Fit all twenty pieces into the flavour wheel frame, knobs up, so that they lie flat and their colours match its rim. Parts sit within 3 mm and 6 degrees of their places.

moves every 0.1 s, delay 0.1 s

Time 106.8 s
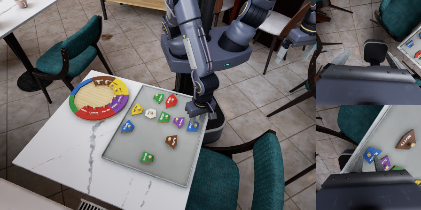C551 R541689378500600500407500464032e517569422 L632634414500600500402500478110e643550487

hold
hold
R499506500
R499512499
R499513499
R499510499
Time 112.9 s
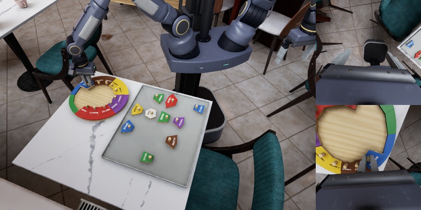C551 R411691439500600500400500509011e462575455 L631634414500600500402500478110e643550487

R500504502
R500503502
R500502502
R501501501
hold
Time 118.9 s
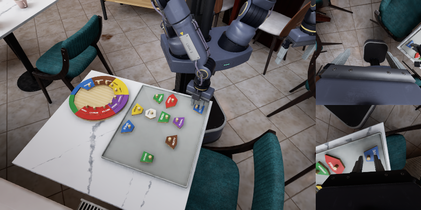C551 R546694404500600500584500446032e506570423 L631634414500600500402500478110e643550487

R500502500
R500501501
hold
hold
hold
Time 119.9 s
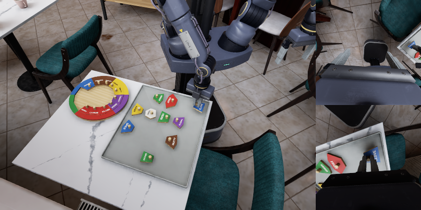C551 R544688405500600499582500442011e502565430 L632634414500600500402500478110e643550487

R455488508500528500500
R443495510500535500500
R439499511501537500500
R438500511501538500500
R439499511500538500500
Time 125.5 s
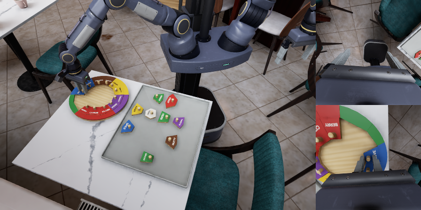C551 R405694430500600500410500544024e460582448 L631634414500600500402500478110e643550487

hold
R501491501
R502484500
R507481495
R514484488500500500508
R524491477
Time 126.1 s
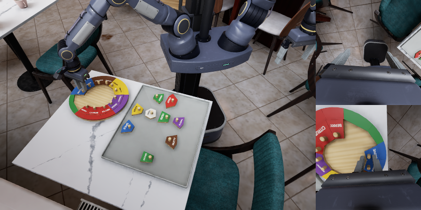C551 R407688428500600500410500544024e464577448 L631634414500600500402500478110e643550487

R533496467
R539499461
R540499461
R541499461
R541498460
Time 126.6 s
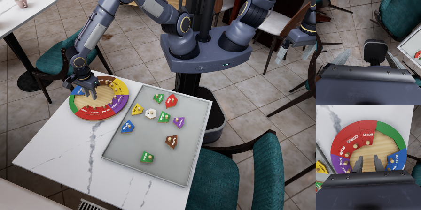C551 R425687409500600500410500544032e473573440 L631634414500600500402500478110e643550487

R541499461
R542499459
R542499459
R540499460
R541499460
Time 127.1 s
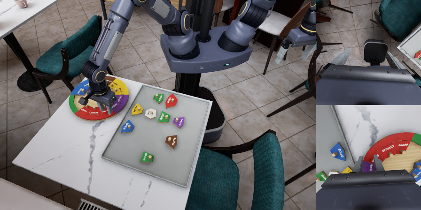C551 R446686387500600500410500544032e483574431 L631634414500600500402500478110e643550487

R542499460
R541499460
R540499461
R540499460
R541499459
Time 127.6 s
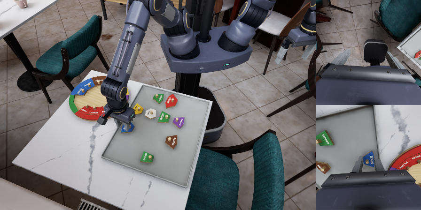C551 R467686366500600500410500544032e493579420 L631634414500600500402500478110e643550487

R540499461
R539499462
R535499466
R529500472
R521502480
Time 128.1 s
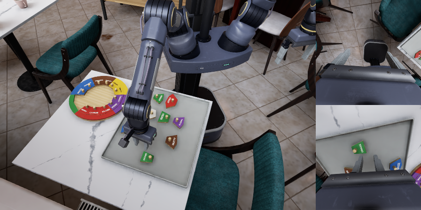C551 R486686345500600500410500544032e503588410 L631634414500600500402500478110e643550487

R514504487
R507504493
R503503498
hold
hold
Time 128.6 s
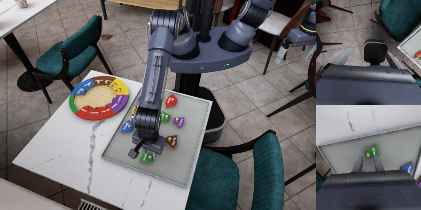C551 R492688340500600500410500544032e506591407 L631634414500600500402500478110e643550487

hold
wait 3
R499499502
hold
R500499501
hold
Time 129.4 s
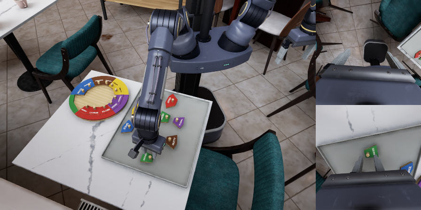C551 R491689340500600500410500544032e505591407 L631634414500600500402500478110e643550487

hold
R500505500
R500511499
R501513499
R501511500
R500507501
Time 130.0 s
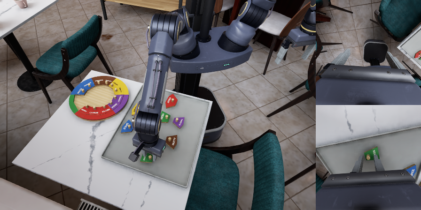C551 R492694339500600500410500544032e505595406 L631634414500600500402500478110e643550487

R500504501500500500475
hold
R501500501
hold
R500499501
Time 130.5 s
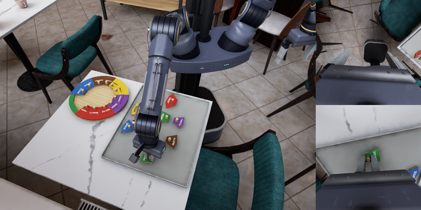C551 R492695340500600500410500544011e505595405 L631634414500600500402500478110e643550487

hold
hold
R500492501
R499483502500500500504
R493475508500499500500
R484473516500498500500
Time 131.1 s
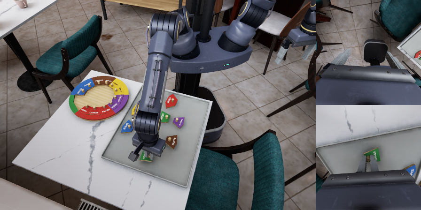C551 R490689341500600500410500543011e505591407 L631634414500600500402500478110e643550487

R473480525500496500500
R464487533500495500500
R460494538500495500500
R459498539500495500500
R459500539500494500500
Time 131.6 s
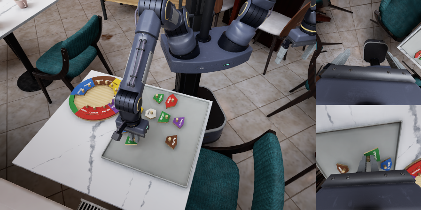C551 R472683357500600500407500536011e494580418 L631634414500600500402500478110e643550487

R459499539500494500500
R458498539500495500500
R458499539500495501500
R459499539500494501500
R459499539501494500500
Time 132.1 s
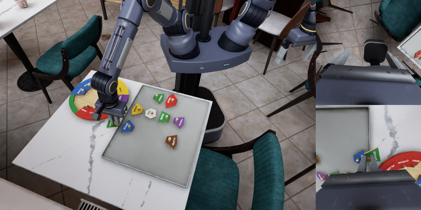C551 R450684378500600499403500526011e483575429 L631634414500600500402500478110e643550487

R459499538501495500500
R459499538500495500500
R459499539500494500500
R460499538500495501500
R458499539500495501500
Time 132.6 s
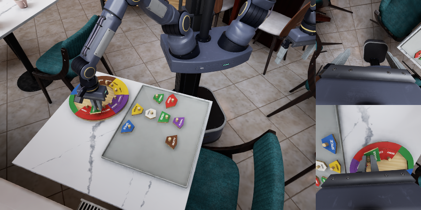C551 R431684396500600500401500516011e475574437 L631634414500600500402500478110e643550487

R460499538500495500500
R460499538500494500500
R463499535500495500500
R471500528500496501500
R478503522500497501500
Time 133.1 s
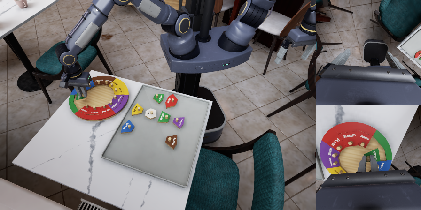C551 R410684415500600500400500507011e465577445 L631634414500600500402500478110e643550487

R485508515
R491512509500499500500
R497512504
R500509502
R501505501
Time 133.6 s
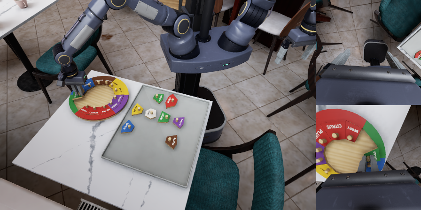C551 R405689420500600500400500505011e460582447 L631634414500600500402500478110e643550487

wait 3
R501499501
R501500501
R501502501
R501504501
R500505501
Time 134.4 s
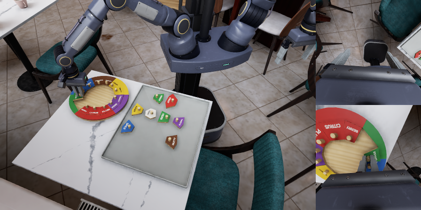C551 R405691420500600500400500505011e460583446 L631634414500600500402500478110e643550487

R499504502499499500500
R499503502
R500502501500500500500
R500501501
hold
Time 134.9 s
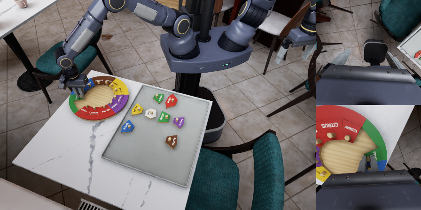C551 R404693421500600500400500504011e459584446 L631634414500600500402500478110e643550487

hold
hold
R500499501500500500513
hold
hold
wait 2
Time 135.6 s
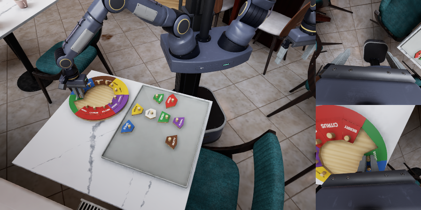C551 R404693421500600500400500504024e459584446 L631634414500600500402500478110e643550487

R501499501
hold
R501499501
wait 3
R501491501
R502484501
R509481499500501500500
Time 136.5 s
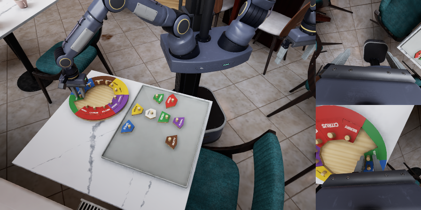C551 R404690421500600500400500504024e460582447 L631634414500600500402500478110e643550487

R518485496500502500508
R533491491500503500500
R544496488500505500500
R552498487500505500500
R554499486500506500500
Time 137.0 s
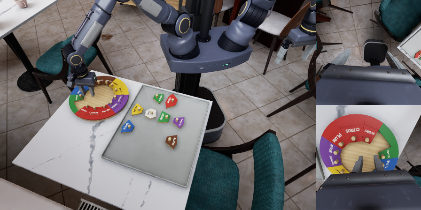C551 R422686415500600500401500511032e469573446 L631634414500600500402500478110e643550487

R555499486500506500500
R555499485500506500500
R554499486500505500500
R555499486500506500500
R555499486500506499500
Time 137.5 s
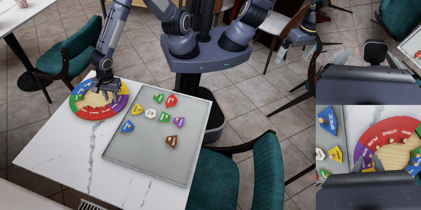C551 R451687407499600500402499521032e481565444 L631634414500600500402500478110e643550487

R555499486500506499500
R553499486500505500500
R553499486500505500500
R555499486500506500500
R554499486500506500500
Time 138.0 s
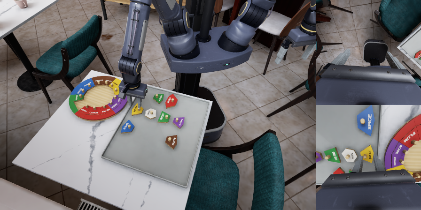C551 R479686399500600500405499531032e493562439 L631634414500600500402500478110e643550487

R554499486500506499500
R551500487500505499500
R546500488499505500500
R539501490499504500500
R528502493500503500500
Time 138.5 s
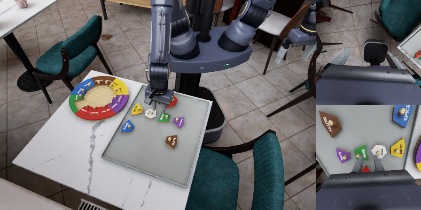C551 R503687392499600500408500540032e504561434 L631634414500600500402500478110e643550487

R518504495500502499500
R509504498
R504503500
hold
hold
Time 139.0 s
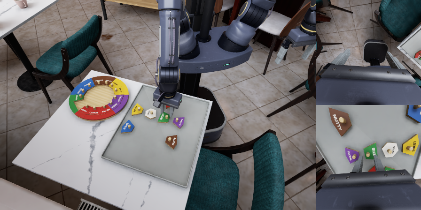C551 R510689390500600500409500542032e510563431 L631634414500600500402500478110e643550487

hold
R500506500
R500512499
R500514499
R500511500
R500507500
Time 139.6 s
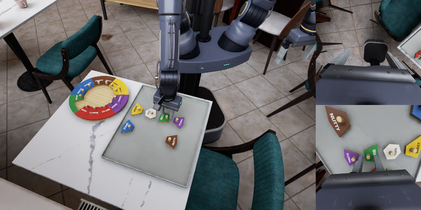C551 R510693389500600500409500542032e510566427 L631634414500600500402500478110e643550487

R500503501500500500475
R500501500
R500501501
hold
hold
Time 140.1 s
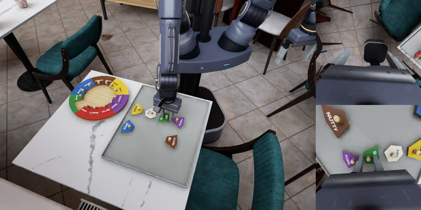C551 R510695389500600500409500542015e510567425 L631634414500600500402500478110e643550487

hold
hold
R500492501
R498484501
R490476503500498500500
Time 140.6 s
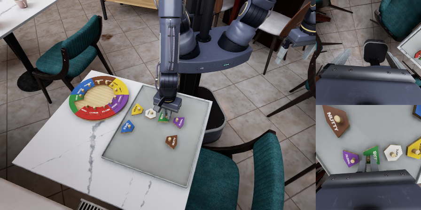C551 R509692389500600500409500542011e510565428 L631634414500600500402500478110e643550487

R479474505500495500500
R465479508500491500500
R455488510500488500500
R448495511500486501500
R447498512500486501500
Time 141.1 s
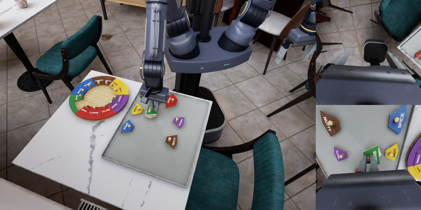C551 R491684393500600500403500525011e498561438 L631634414500600500402500478110e643550487

R446499512500486500500
R446499512500486500500
R447499512500486500500
R448500511500486501500
R447500512500486501500
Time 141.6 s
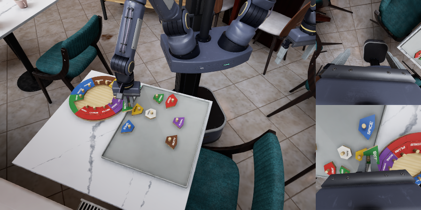C551 R462684400500600500400500500011e485563443 L631634414500600500402500478110e643550487

R446499512500486500500
R447499512499486500500
R448499512499486501500
R447499512500486501500
R448499511500486500500
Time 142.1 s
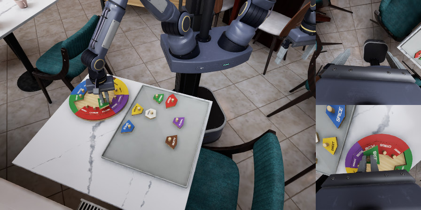C551 R434684406500600500403500475011e473570445 L631634414500600500402500478110e643550487

R449499511500487500500
R454499511500488501500
R461501509500489501500
R470503507499491500500
R481508505499495500500
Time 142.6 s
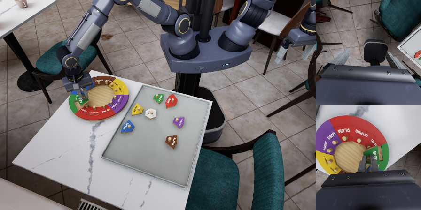C551 R412684410500600500410500456011e464578446 L631634414500600500402500478110e643550487

R489512504500497501500
R496513502
R499510501
hold
hold
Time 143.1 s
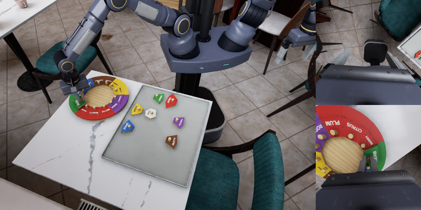C551 R408690411500600500412500453011e460583445 L631634414500600500402500478110e643550487

R501499501
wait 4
R501500501
R501502501
R501504501
R500504501
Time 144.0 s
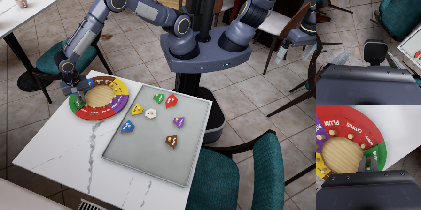C551 R408691411500600500412500453011e460584445 L631634414500600500402500478110e643550487

R499504501
R499504501
hold
R500500501
hold
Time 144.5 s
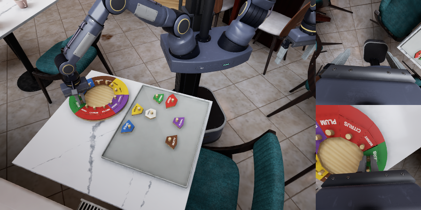C551 R408694411500600500412500453011e459585445 L631634414500600500402500478110e643550487

hold
hold
R501499501500500500513
hold
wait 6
R500491501
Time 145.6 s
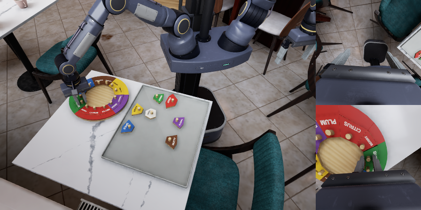C551 R408694411500600500412500453024e459585445 L631634414500600500402500478110e643550487

R501483501
R506481501499502500500
R514485501500506500508
R529490502500513500500
R545496503500520500500
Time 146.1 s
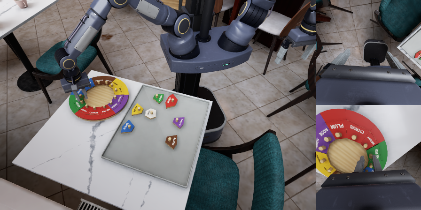C551 R414687411500600500408500461032e464578446 L631634414500600500402500478110e643550487

R558499503500526500500
R564499503500529500500
R567499504500530499500
R567499505500530499500
R566499504500529500500
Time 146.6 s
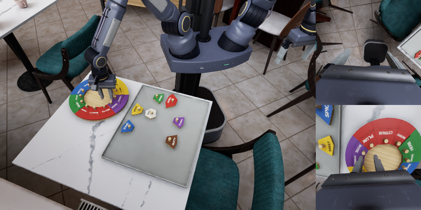C551 R443687412500600500400500506032e476567446 L631634414500600500402500478110e643550487

R566499504500530500500
R566499504500530499500
R566499504500530499500
R566499504500530499500
R566499504500530500500
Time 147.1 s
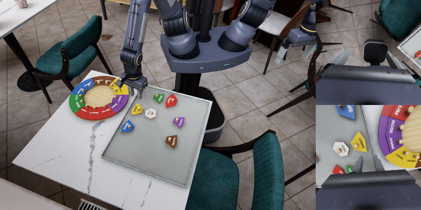C551 R477686414500600500417500556032e491559446 L631634414500600500402500478110e643550487

R566499504500530500500
R564499503500529499500
R556500503500525499500
R546501503500521499500
R535502502500516500500
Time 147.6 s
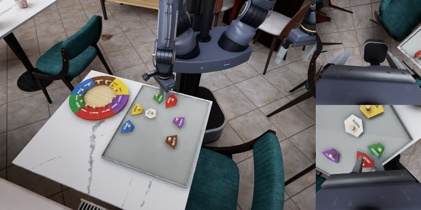C551 R511687415500600500457500590032e515555442 L631634414500600500402500478110e643550487

R524504502500511500500
R512504501500505499500
R505503501500502499500
R501501500
R500500500
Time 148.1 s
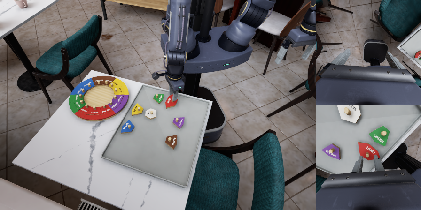C551 R518689415500600500467500594032e521556440 L631634414500600500402500478110e643550487

hold
hold
R500506500
R500512499
R499513499
R500511499
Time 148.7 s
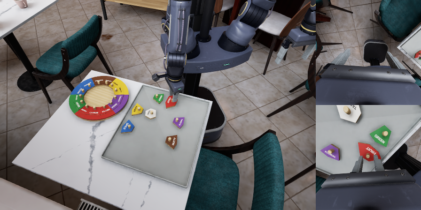C551 R518692415500600500467500594032e520558435 L632634414500600500402500478110e643550487

R500508501
R500504501499500500476
R500501501
R500501501
hold
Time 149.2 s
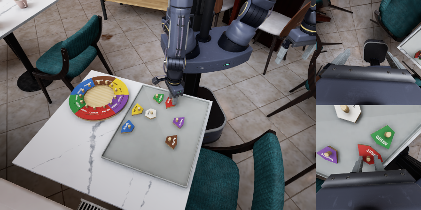C551 R518695414500600500467500594025e520560433 L631634414500600500402500478110e643550487

hold
hold
R500492501
R499484501500499500497
R494476500500496500497
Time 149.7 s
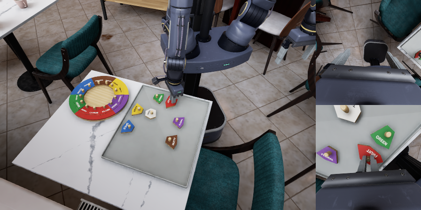C551 R518693414500600500467500594011e520558436 L631634414500600500402500478110e643550487

R487474500500492500497
R472479500500484500497
R458488500500475500497
R448495499500469500504
R445499499500466501500
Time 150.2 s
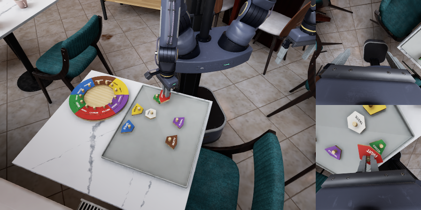C551 R504684414501600499441501581011e506554447 L631634414500600500402500478110e643550487

R443500499500465501500
R443499499500464501500
R443499499500464500500
R443499500500465500500
R443499500500466501500
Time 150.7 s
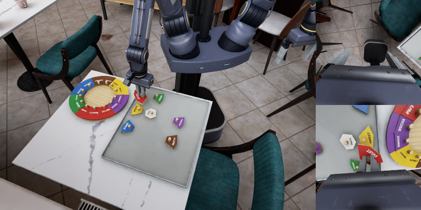C551 R474684414501600500405501530011e490558449 L631634414500600500402500478110e643550487

R444500500500465501500
R444500499500464501500
R444499499499465500500
R447499500499467500500
R451499500500469501500
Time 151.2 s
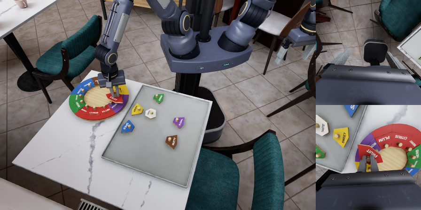C551 R444684413501600500405501468011e477565449 L631634414500600500402500478110e643550487

R459501500500474501500
R468503500500480501500
R480508500499487500500
R489512500499492500500
R496512501
